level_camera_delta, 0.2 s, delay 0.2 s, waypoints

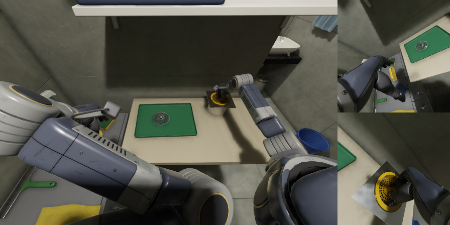R 318 551 608, 11 99 4, -11 -3 99, 4, tips 17 32 125, 17 57 126, 6 45 63, -10 43 56, -22 41 51. L -198 331 215, 0 100 0, 22 0 -98, 96, tips 15 12 123, 21 -106 124, 4 -106 125, -13 -107 122, -28 -104 102. Base. Camera 658, 0 75 67, 100 0 0

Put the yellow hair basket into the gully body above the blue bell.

R500509499500500500496t502516495i502483494m500499501r500500500l501500501 L499500500500500500500 B500500500
